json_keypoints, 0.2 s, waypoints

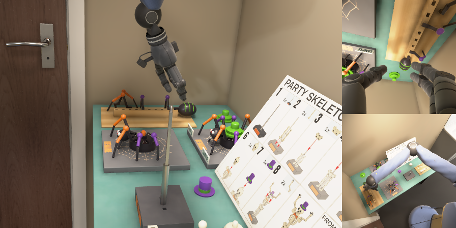R 921 -183 918, 41 -17 -89, 48 87 6, 60, tips 0 -42 176, 15 40 178, -15 40 178. Base. Camera 20 -826 1276, 75 55 -37, 61 -79 8
{"arm": {"points": [871.3, -162.4, 1025.0, 901.9, -217.6, 915.4, 940.3, -148.0, 920.0], "thumb": [0.0, -41.8, 176.4], "index": [15.2, 40.3, 177.8], "middle": [-15.2, 40.3, 177.9]}, "base": [0.0, 0.0, 0.000]}

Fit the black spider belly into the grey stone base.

{"arm": {"points": [894.5, -156.2, 1013.4, 921.7, -211.1, 902.8, 968.7, -147.3, 911.3], "thumb": [0.0, -41.9, 176.3], "index": [15.2, 40.5, 177.6], "middle": [-15.2, 40.4, 177.8]}}
